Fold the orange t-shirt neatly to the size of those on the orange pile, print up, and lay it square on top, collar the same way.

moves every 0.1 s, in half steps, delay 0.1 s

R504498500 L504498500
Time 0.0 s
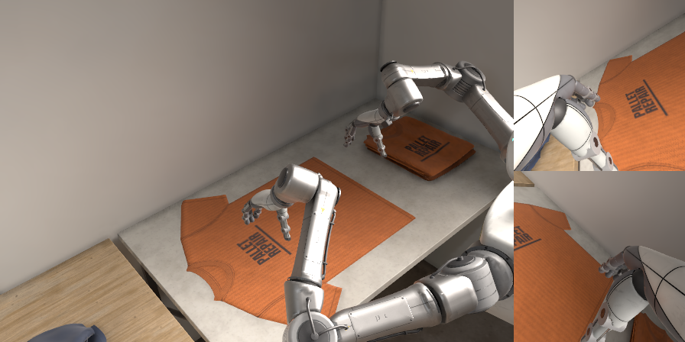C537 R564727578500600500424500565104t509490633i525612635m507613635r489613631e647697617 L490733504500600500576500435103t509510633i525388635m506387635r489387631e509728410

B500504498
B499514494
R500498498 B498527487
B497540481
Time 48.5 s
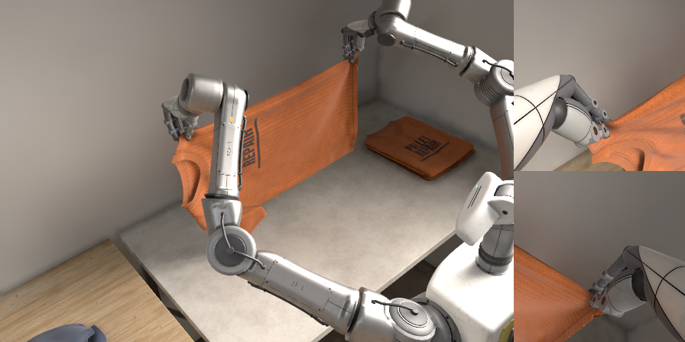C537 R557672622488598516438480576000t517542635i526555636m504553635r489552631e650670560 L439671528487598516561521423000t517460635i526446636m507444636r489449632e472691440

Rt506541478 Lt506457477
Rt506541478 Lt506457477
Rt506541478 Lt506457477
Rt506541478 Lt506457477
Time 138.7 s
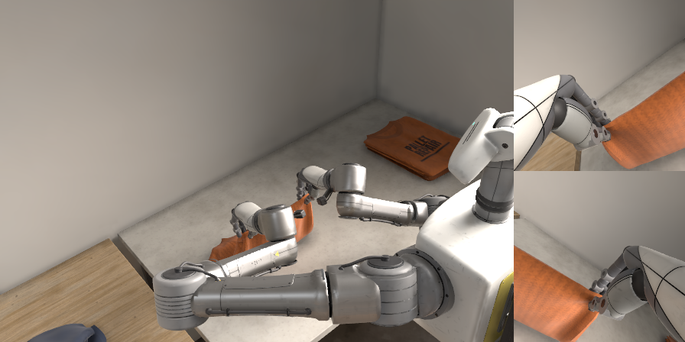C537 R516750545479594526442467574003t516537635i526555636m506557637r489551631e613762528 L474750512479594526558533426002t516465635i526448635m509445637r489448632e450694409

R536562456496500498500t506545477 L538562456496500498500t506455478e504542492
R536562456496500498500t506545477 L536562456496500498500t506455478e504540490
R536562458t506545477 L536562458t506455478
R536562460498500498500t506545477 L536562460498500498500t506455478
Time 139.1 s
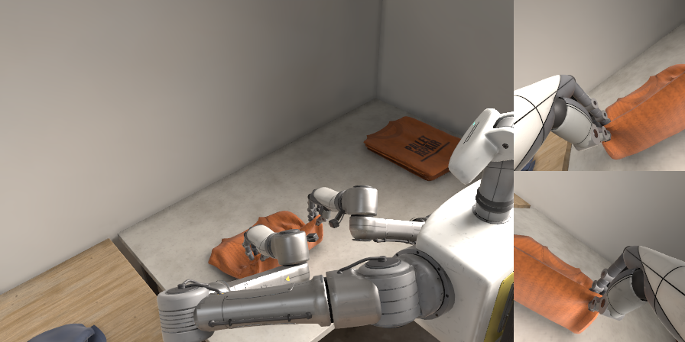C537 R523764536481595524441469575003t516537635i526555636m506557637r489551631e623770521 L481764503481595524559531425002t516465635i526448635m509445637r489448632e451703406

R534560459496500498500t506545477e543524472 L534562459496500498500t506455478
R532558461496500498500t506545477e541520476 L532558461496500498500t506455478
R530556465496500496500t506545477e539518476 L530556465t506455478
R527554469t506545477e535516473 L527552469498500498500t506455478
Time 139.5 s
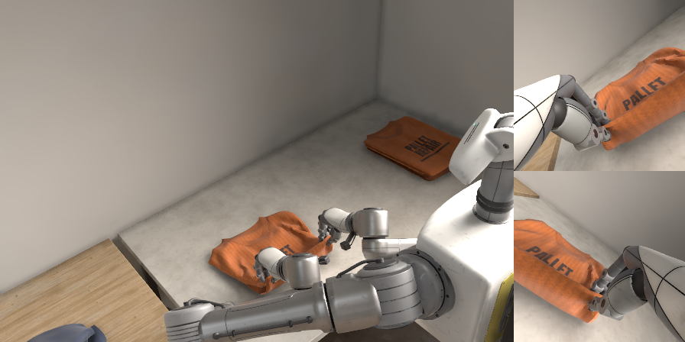C537 R530777527482596522441471575003t516537635i526555636m506557637r489551631e632774515 L488777495482596522559529425002t516465635i526448635m509445637r489448632e453713404

R523548471496500498500t506545477e533512477 L523546471496500498500t506455478
R521540477t506545477 L519538477496500498500t506455478
R517530483498500498500t506545477 L517530483496500498500t506455478
R513522487496500498500t506545477 L513522487t506455478
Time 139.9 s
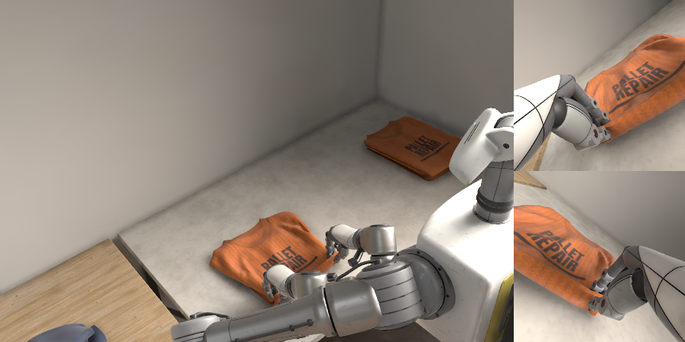C537 R535786522484596521440474576003t516537635i526555636m506557637r489551631e639777511 L493786489484597520560526424002t516465635i526448635m509445636r489448632e455719402

R506514490496500498500t506545477 L508514490498500498500t506455478
R506506496t506545477 Lt506455478
R504502498t506545477 L504500498t506455478
Rt506545477 Lt506455478
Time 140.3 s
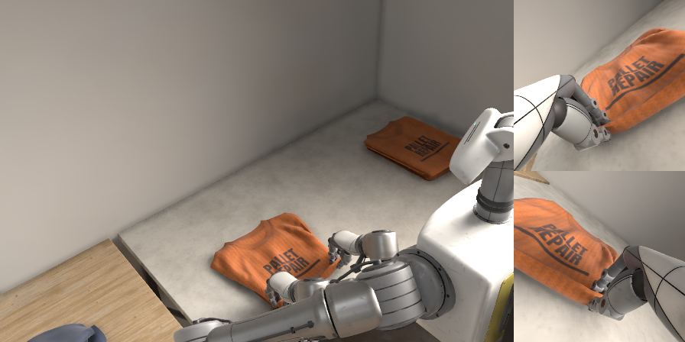C537 R536789520485597519440476576003t516537635i526555636m506557637r489551631e639777509 L494789487485597519560525424002t516465635i526448635m509445636r489448632e455720401

Rt506545477 Lt506455478
Rt506545477 Lt506455478
Rt506545477 Lt506455478
Rt506545477 Lt506455478
Rt506545477 L500500500t506455478e498494506
Rt506545477 Lt506455478
Rt506545477 Lt506455478
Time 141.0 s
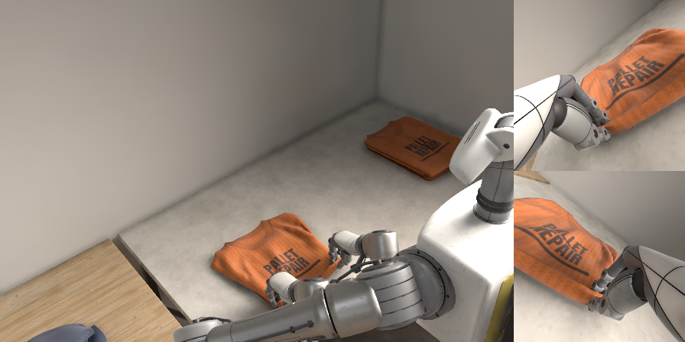C537 R536789520485597519440476576003t516537635i526555636m506557637r489551631e639777509 L494789487485597519560525424002t516465635i526448635m509445636r489448632e455719402

Rt506545477 Lt506455478
Rt506545477 Lt506455478
Rt506545477 Lt506455478
Rt506545477 Lt506455478
Rt506545477 Lt506455478
Rt506545477 Lt506455478
Rt506545477 Lt506455478
Rt506545477 Lt506455478
Rt506545477 Lt506455478
Rt506545477 Lt506455478
Rt506545477 Lt506455478
Rt506545477 Lt506455478
Rt506545477 Lt506455478
Rt506545477 Lt506455478
Rt506545477 Lt506455478
Rt506545477 Lt506455478
Rt506545477 Lt506455478
Rt506545477 Lt506455478
Rt506545477 Lt506455478
Rt506545477 Lt506455478
Rt506545477 Lt506455478
Rt506545477 Lt506455478
Rt506545477 Lt506455478
Rt506545477 Lt506455478
Rt506545477 Lt506455478
Rt506545477 Lt506455478
Rt506545477 Lt506455478
Rt506545477 Lt506455478
Rt506545477 Lt506455478
Rt506545477 Lt506455478
Rt506545477 Lt506455478
Rt506545477 Lt506455478
Rt506545477 Lt506455478
Rt506545477 Lt506455478
Rt506545477 Lt506455478
Rt506545477 Lt506455478
Rt506545477 Lt506455478
Rt506545477 Lt506455478
Rt506545477 Lt506455478
Rt506545477 Lt506455478
Rt506545477 Lt506455478
Rt506545477 Lt506455478
Rt506545477 Lt506455478
Rt506545477 Lt506455478
Rt506545477 Lt506455478
Rt506545477 Lt506455478
Rt506545477 Lt506455478
Rt506545477 Lt506455478
Rt506545477 Lt506455478
Rt506545477 Lt506455478
Rt506545477 Lt506455478
Rt506545477 Lt506455478
Rt506545477 Lt506455478
Rt506545477 Lt506455478
Rt506545477 Lt506455478
Rt506545477 Lt506455478
Rt506545477 Lt506455478
Rt506545477 Lt506455478
Rt506545477 Lt506455478
Rt506545477 Lt506455478
Rt506545477 Lt506455478
Rt506545477 Lt506455478
Rt506545477 Lt506455478
Rt506545477 Lt506455478
Rt506545477 Lt506455478
Rt506545477 Lt506455478
Rt506545477 Lt506455478
Rt506545477 Lt506455478
Rt506545477 Lt506455478
Rt506545477 Lt506455478
Rt506545477 Lt506455478
Rt506545477 Lt506455478
Rt506545477 Lt506455478
Rt506545477 Lt506455478
Rt506545477 Lt506455478
Rt506545477 Lt506455478
Rt506545477 Lt506455478
Rt506545477 Lt506455478
Rt506545477 Lt506455478
Rt506545477 Lt506455478
Rt506545477 Lt506455478
Rt506545477 Lt506455478
Rt506545477 Lt506455478
Rt506545477 Lt506455478
Rt506545477 Lt506455478
Rt506545477 Lt506455478
Rt506545477 Lt506455478
Rt506545477 Lt506455478
Rt506545477 Lt506455478
Rt506545477 Lt506455478
Rt506545477 Lt506455478
Rt506545477 Lt506455478
Rt506545477 Lt506455478
Rt506545477 Lt506455478
Rt506545477 Lt506455478
Rt506545477 Lt506455478
Rt506545477 Lt506455478
Rt506545477 Lt506455478
Rt506545477 Lt506455478
Rt506545477 Lt506455478
Rt506545477 Lt506455478
Rt506545477 Lt506455478
Rt506545477 Lt506455478
Rt506545477 Lt506455478
Rt506545477 Lt506455478
Rt506545477 Lt506455478
Rt506545477 Lt506455478
Rt506545477 Lt506455478
Rt506545477 Lt506455478
Rt506545477 Lt506455478
Rt506545477 Lt506455478
Rt506545477 Lt506455478
Rt506545477 Lt506455478
Rt506545477 Lt506455478
Rt506545477 Lt506455478
Rt506542480i493476488m500485492r500501500 Lt506457480i493520489m496514492r500499500
R502498500t502525490i497491495m501498496r500510501 Lt502474490i497505497m498502496r500490501
Rt498497498i500515501m500513500r500522502 L502496500t498503499i500481502m499482500r500479501
R502496500t497480499i500525500m498527499r500531501 Lt497519499i501473501m499471500r500472500
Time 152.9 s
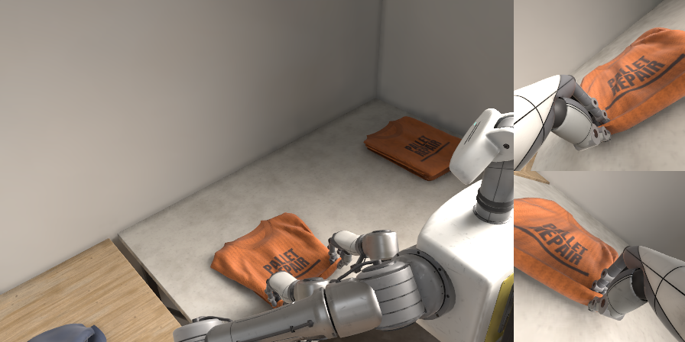C537 R536789520485597519440476576005t516538635i526557636m509560636r489557632e639777509 L494789487485597519560525424003t516463635i525445636m508443636r489443632e455719402

R502494500t496475500i500528499m498525499r500522500 L502494500t496524499i500473499m498474499
R502490500t497479499i499521498r500510498 L504490500i499480499m498484499
R502488498t499493499i499509499m499506499r500506499 L504488500t499507500i499491499m499495499r500493499
R504486498i499501500m500501500r500504499 L502484500t500501500m500499500
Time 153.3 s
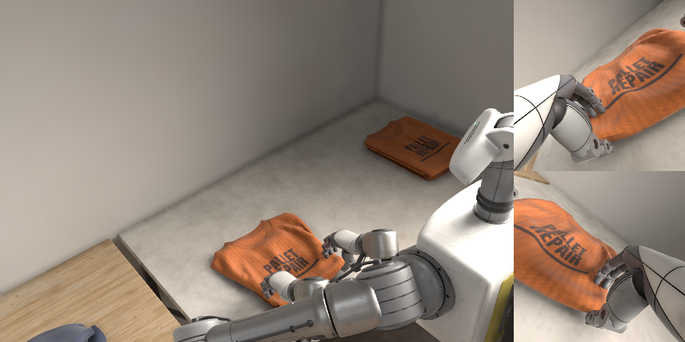C537 R536788520485597519440476576055t513515634i525586635m506586635r489582632e639777510 L494788487485597519560525424054t513485633i525415635m506414635r489418632e455719402

R504482500t500502501 L502480500t500499500
R502476500 L502476500
R502470500 L502470500r500499500
R502464500e481494513 L504464500e492476504
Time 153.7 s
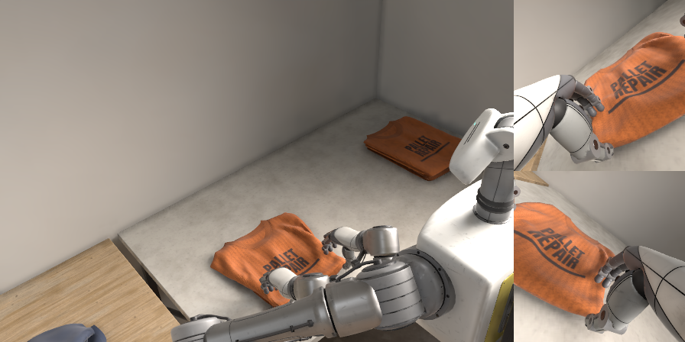C537 R536784520485597519440476576054t513516634i525586635m506586635r489586631e637777510 L494784487485597519560524424054t513485634i525414635m506414635r489414631e454717401

R502458508500498500500 L500458504500502500500
R505456532500492498500 L491458518500504500500
R508456554498486498500 L483458531500508500500
R509458564498482498500 L482456539500510500500
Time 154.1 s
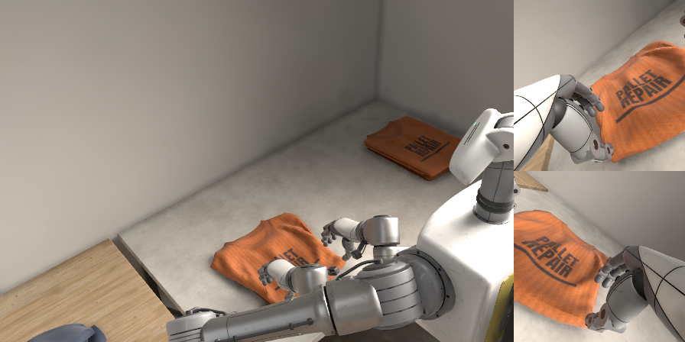C537 R536776524485597518437477574054t513516634i525586635m506586635r489586631e635774517 L492776490485597520559524423054t513485634i525414635m506414635r489414631e452710402

R509458566498482498500 L480456539500508500500
R509456564498482498500e519460565 L480456539500508500500e491452512
R507456564498482498500e519456565 L480456537500508500500e491452512
R507456564498482498500e519456561 L478456537500508500500e494456510
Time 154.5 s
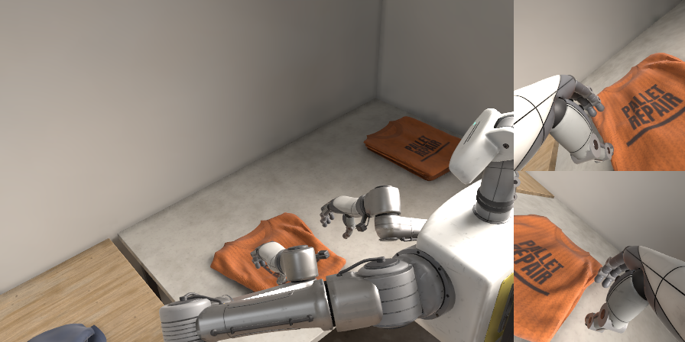C537 R537767538485598514427479565054t513516634i525586635m506586635r489586631e639766530 L488767498487597520553524419054t513485634i525414635m506414635r489414631e450700404

R507458564498482498500e520456555 L480458537502510500500e496462508
R509456564498484498500e520454553 L480458537502510502500
R509458564498484498500e520452551 L478458535500508502500
R507456564498482500500 L478456537500508500500
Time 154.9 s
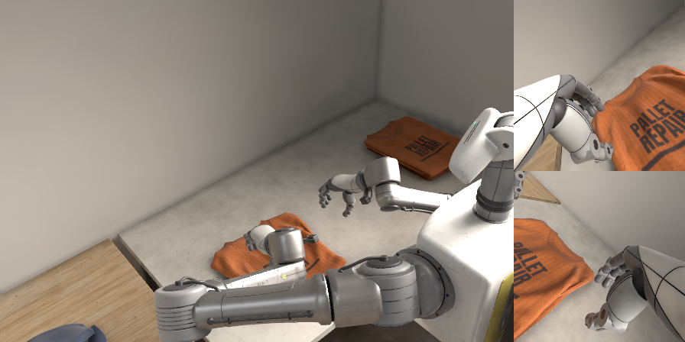C537 R538758552486598511419482555054t513516634i525586635m506586635r489586631e643756541 L483759506488597521548524416054t513485634i525414635m506414635r489414631e449692406

R507456564498482500500 L480456537500510500500
R509458562498484498500 L480456537502510500500
R507458562498484498500 L480456537502508500500
R507458564498482498500 L478458537500508500500
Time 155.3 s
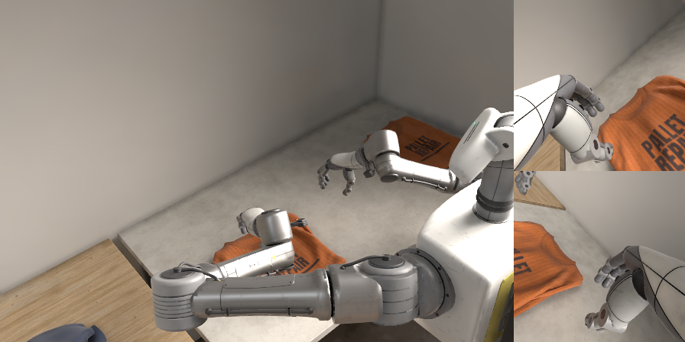C537 R539750566486599507412484545054t513516634i525586635m506586635r489586631e647745551 L478750515490597522542524412054t513485634i525414635m506414635r489414631e449685407

R508462556498484498500 L483462531500508500500
R507476532 L491476518
hold
hold
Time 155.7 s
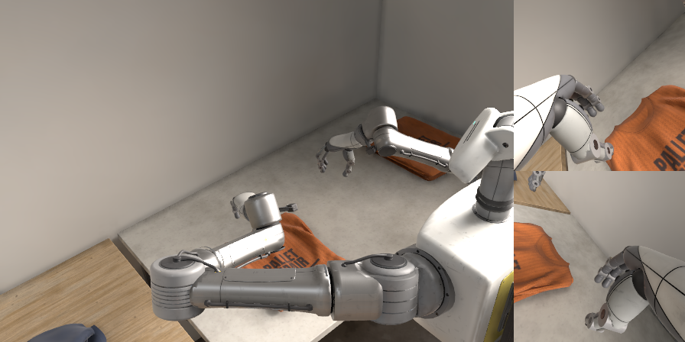C537 R540744575487599505408486537054t513516634i525586635m506586635r489586631e648738555 L475744520491597522538524411054t513485634i525414635m506414635r489414631e449681409

R500498496
hold
hold
R500502500
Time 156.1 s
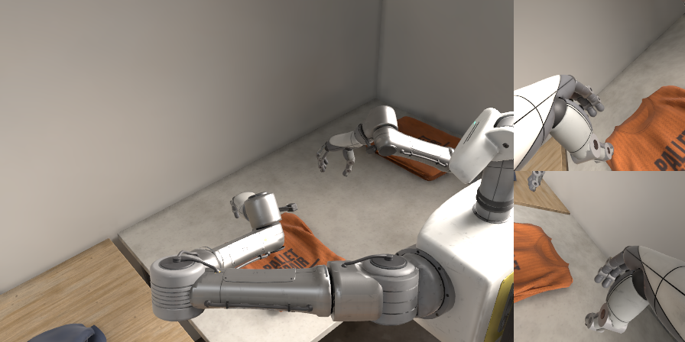C537 R540744575487599505408486537054t513516634i525586635m506586635r489586631e648739555 L475744520490597522538524411054t513485634i525414635m506414635r489414631e449681409

hold
hold
hold
R502500498 L500500498
R502510498e498510502 L500510498e500506504
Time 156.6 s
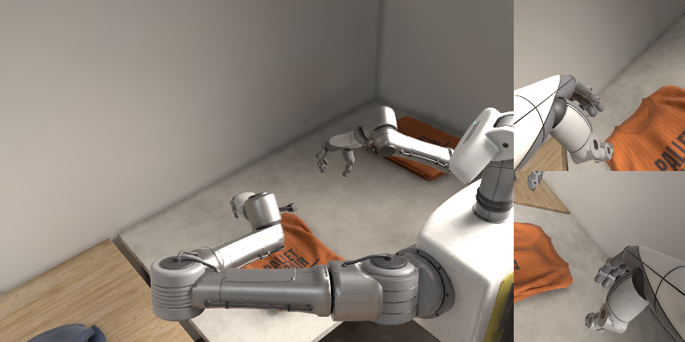C537 R540744575487599505408486537054t513516634i525586635m506586635r489586631e648739555 L475744520490597522538524411054t513485634i525414635m506414635r489414631e449681409

R502524498e498526502 L502524498e500522504
R502540500e496540500 L502540500e500540504
R500550500e498548496 L502550500e500552504
R500550498e498546498 L502550498e500550504
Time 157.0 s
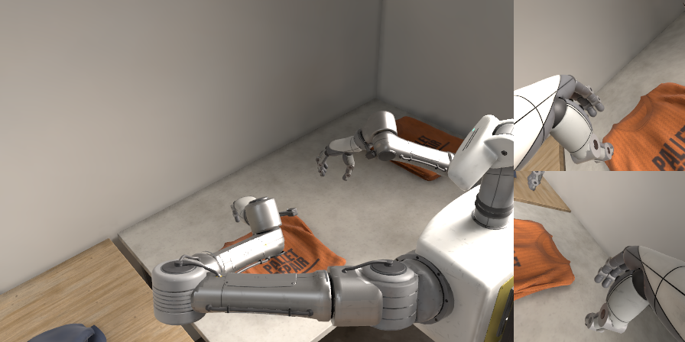C537 R540751575487599505408486537054t513516634i525586635m506586635r489586631e648746555 L475751520490597522538524411054t513485634i525414635m506414635r489414631e449688409

R502544498e498544500 L502546498e500548502
R502540498e498544500 L502540498e500544502
R502540498e496542500 L502540498e500544502
R500538498e496540502 L502538498e500542502
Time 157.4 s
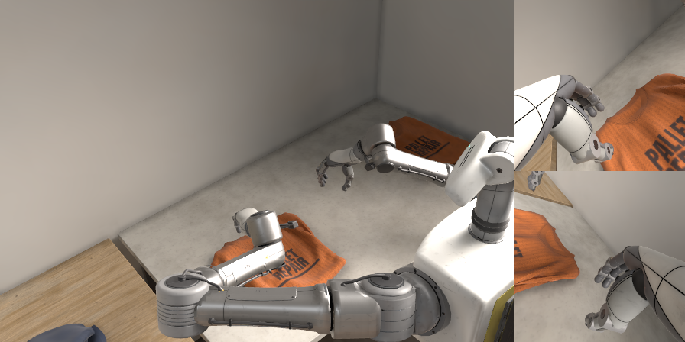C537 R540761575487599505408486537054t513516634i525586635m506586635r489586631e648756554 L475761520490597522538524411054t513485634i525414635m506414635r489414631e449698409

R502538500e496542502 L502538498e500542502
R502534500e496540504 L500532500e500538502
R502520498e496528504 L500520500e500526502
hold
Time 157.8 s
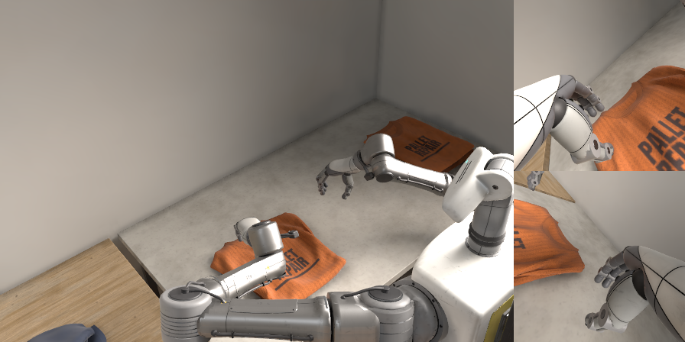C537 R540769575487599505408486537054t513516634i525586635m506586635r489586631e648763555 L475769520490597522538524411054t513485634i525414635m506414635r489414631e449705409

R502498498
hold
hold
L502500498
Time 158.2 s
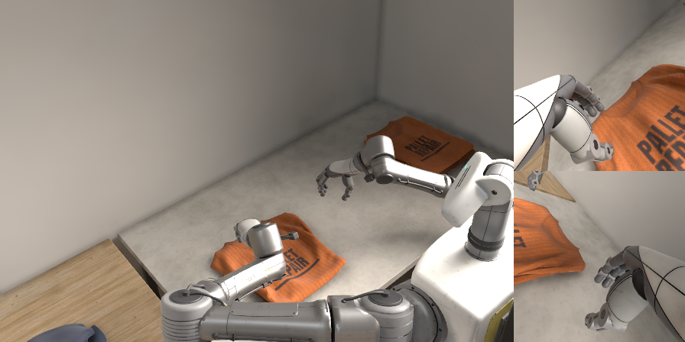C537 R540769575487599505408486537054t513516634i525586635m506586635r489586631e648763555 L475769520490597522538524411054t513485634i525414635m506414635r489414631e449705409

L502500498
L496502502498502502500
L486506507494502506500
L475512515488504509500e499508520
L465516523483506511500e501514528
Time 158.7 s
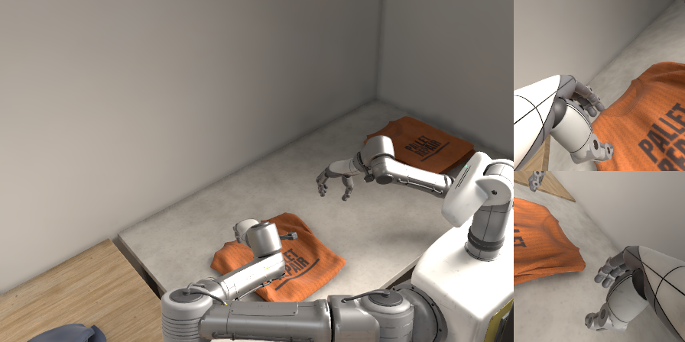C537 R540769575487599505408486537054t513516634i525586635m506586635r489586631e648764555 L473770521488597519537522410054t513485634i525414635m506414635r489414631e449706411

L459520528478510511500e504510540
L453520532473512513500e504510546
L452522534471516513500e508516552
L454522538470520511500e509518558
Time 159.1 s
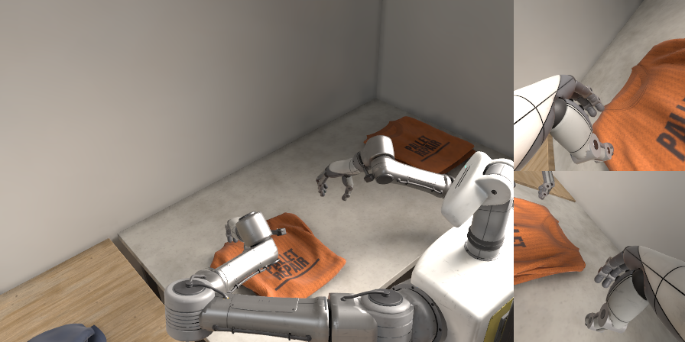C537 R540769575487599505408486537054t513516634i525586635m506586635r489586631e648764555 L463775527481598503528508404054t513485634i525414635m506414635r489414631e450708420

L458520540470524507500e511512565
L468520541470528501500e517514565
L480516541472534497500e519514571
L492514544476538491500e525518569
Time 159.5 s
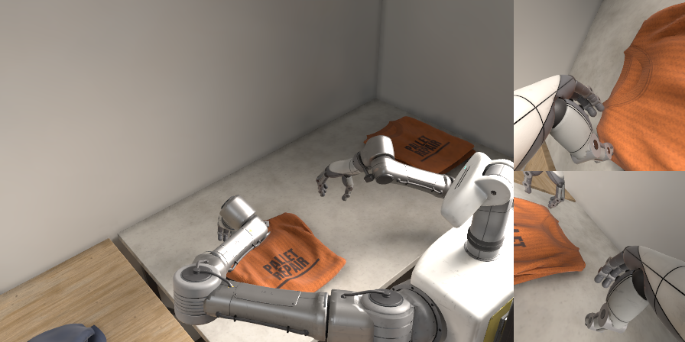C537 R540769575487599505408486537054t513516634i525586635m506586635r489586631e648764555 L454780535478596485510486401054t513485634i525414635m506414635r489414631e454710433

L504510546483542487500e525518569
L516506547491544484500
L526504547497544482500
L532494549503542480500e531510561
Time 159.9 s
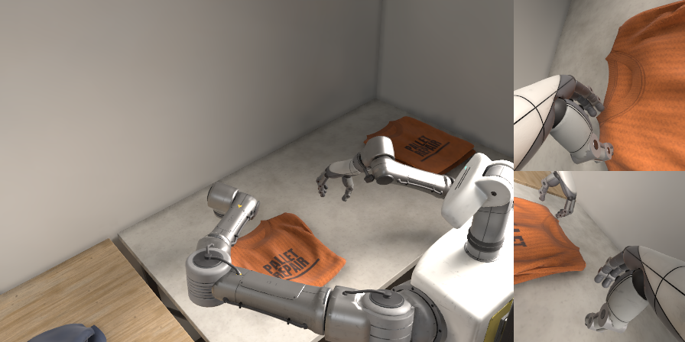C537 R540769575487599505408486537054t513516634i525586635m506586635r489586631e648764555 L456783545482596480477476406054t513485634i525414635m506414635r489414631e459713446

L538496546507540480500e532512557
L540494546513536481500e532508555
L538492542515532483500e530510549
L534488538515528485500e528508537
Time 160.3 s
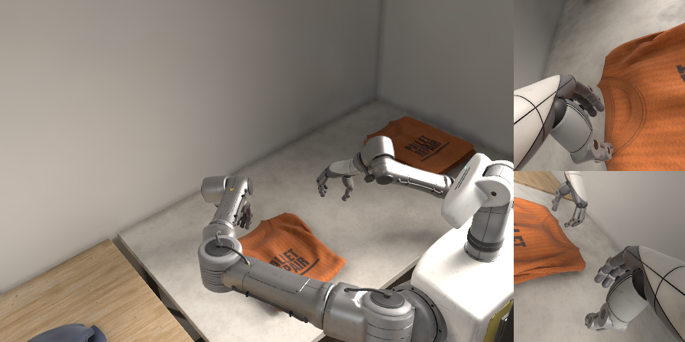C537 R540769575487599505408486537054t513516634i525586635m506586635r489586631e648763555 L464782556492599489449487415054t513485634i525414635m506414635r489414631e465714456

L531492527515522489500e523512533
L523490521512514491500e517510523
L515490513508508494500e515502521
L508500502e510510510
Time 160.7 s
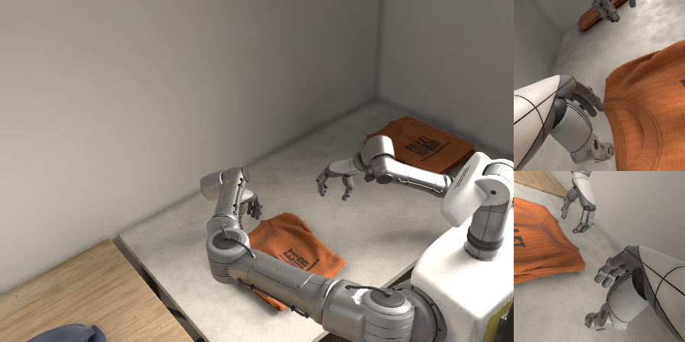C537 R540769575487599505408486537054t513516634i525586635m506586635r489586631e648763555 L470780562500600499437499422054t513485634i525414635m506414635r489414631e468715460

Le508504510
L500500496500500500500
hold
hold
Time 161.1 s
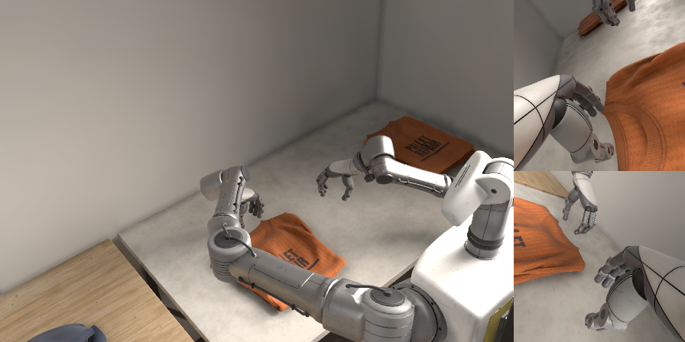C537 R540769575487599505408486537054t513516634i525586635m506586635r489586631e648763555 L470780563500600500436500423054t513485634i525414635m506414635r489414631e468715460

hold
hold
L500498496
L500496494
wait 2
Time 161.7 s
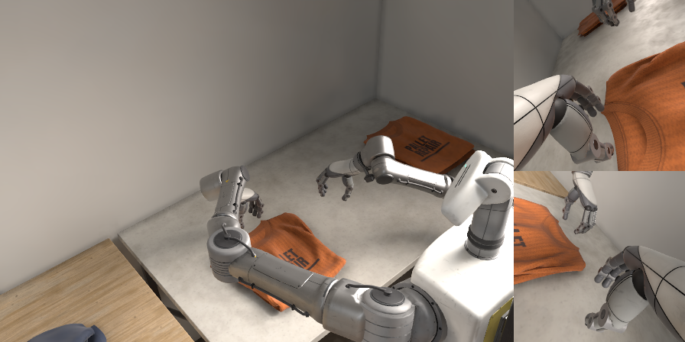C537 R540769575487599505408486537054t513516634i525586635m506586635r489586631e648763555 L470780562500600500436500423054t513485634i525414635m506414635r489414631e467715460

L500502498
L500516500502500498500
L498530500504502496500
L498538500
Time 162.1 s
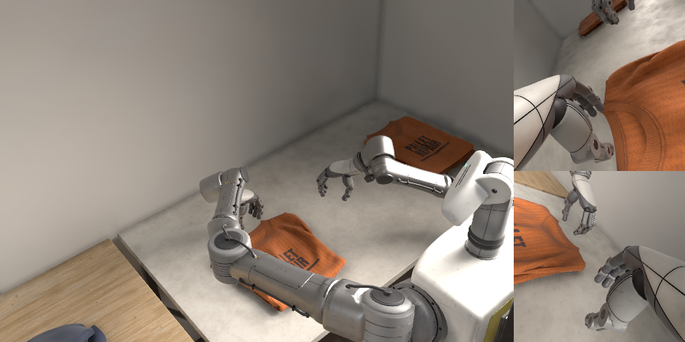C537 R540769575487599505408486537054t513516634i525586635m506586635r489586631e648763555 L470784563501600501436502423054t513485634i525414635m506414635r489414631e468718460

L500536498502500498500
L502530496
L502524496
L502520498
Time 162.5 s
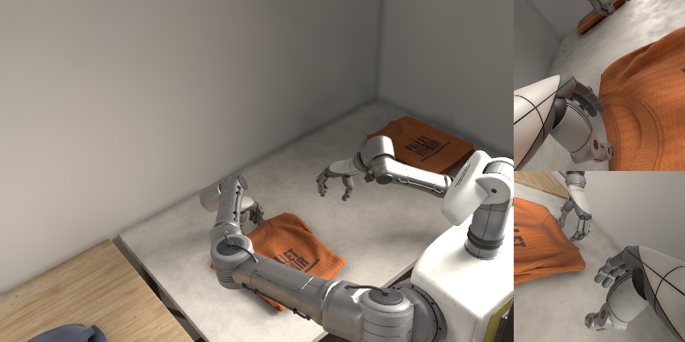C537 R540769575487599505408486537054t513516634i525586635m506586635r489586631e648763555 L470791563502600502436503423054t513485634i525414635m506414635r489414631e469723461

L502514498
L502508498
L500504496
L500504496
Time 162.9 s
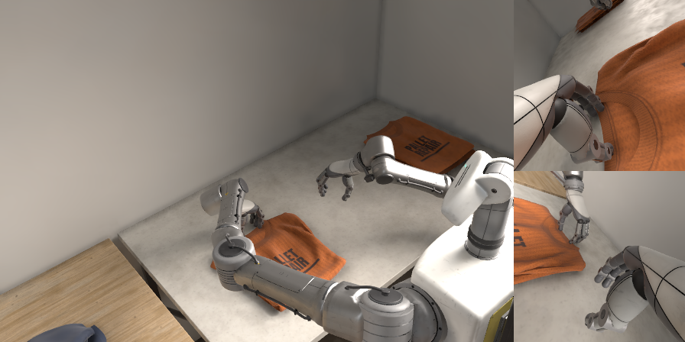C537 R540769575487599505408486537054t513516634i525586635m506586635r489586631e648763555 L470793563502600502436503423054t513485633i525414635m506414635r489414631e470724462

L500506498t500499501
Li500501500
hold
hold
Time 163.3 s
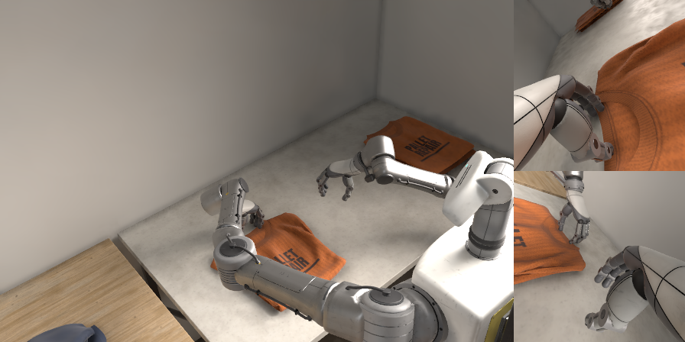C537 R540769575487599505408486537054t513516634i525586635m506586635r489586631e648763555 L470793563501600501436502423054t513484634i525414635m506414635r489414631e470724462

L500506496
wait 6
Li500500501
hold
hold
hold
hold
Li499500499
hold
Lt500499499
hold
Li501500500
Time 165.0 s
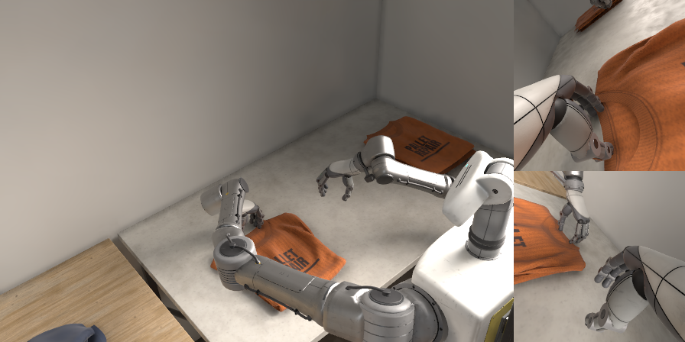C537 R540769575487599505408486537054t513516634i525586635m506586635r489586631e648763555 L470793563502600501436502423053t513484633i524414635m506414635r489414631e470724462

hold
hold
Lt500499501
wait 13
Lt500500501i499501501
hold
Lt500498500i500502500m500502500r500502500
Lt501495499i500505499m500505500r500505500
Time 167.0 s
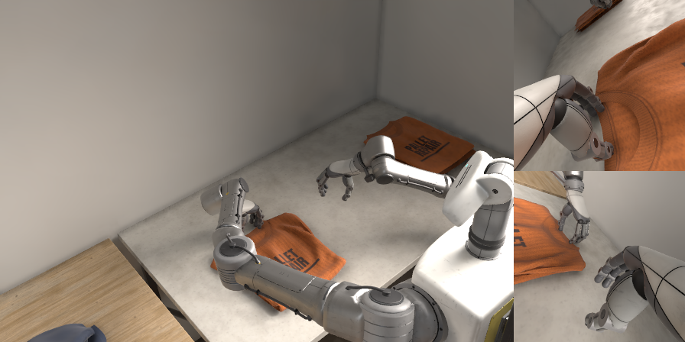C537 R540769575487599505408486537054t513516634i525586635m506586635r489586631e648763555 L470793563501600501436502423053t513484635i524415636m506414635r489414631e470724462

L500504496i500506499
Lt501495500i500505500m500505500r500505500
Li500504500m500504500r500505500
Lt501496500i500504500m500504500r500505500
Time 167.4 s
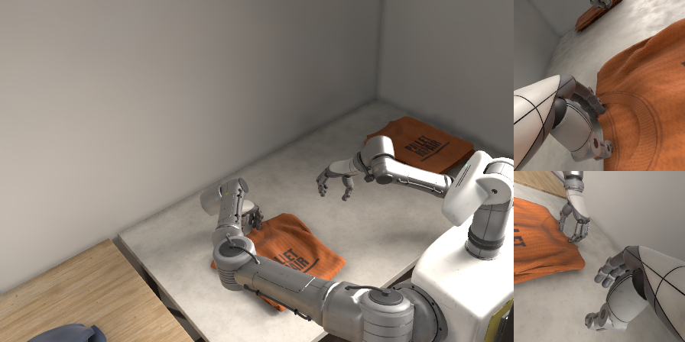C537 R540769575487599505408486537054t513516634i525586635m506586635r489586631e648763555 L469793563502600502436502423044t513481634i525421635m506421635r489420631e470724462

Lt501495500i500505500m500504500r500505500
Li500505500m500504500r500505500
Lt501495500i500505500m500504500r500505500
Lt501495500i500505500m500504500r500505500
